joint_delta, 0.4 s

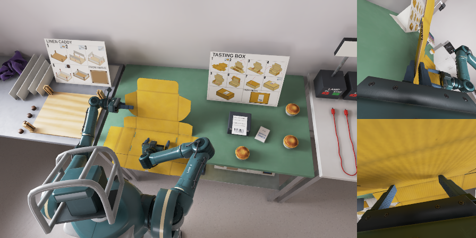R joints 81 19 -116 118 -161 89 -64, 455 -39 18, 79 -1 -61, 1 100 0, 110. L joints 49 15 -7 51 93 -90 133, 611 137 116, 12 -97 -21, -82 -22 53, 12. Torso joints 357. Base. Camera -50 -359 1220, 48 16 -86, 17 -98 -9

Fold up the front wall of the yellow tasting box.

R493502497495506486500500 L373544526798520458337499 T499 B500500500
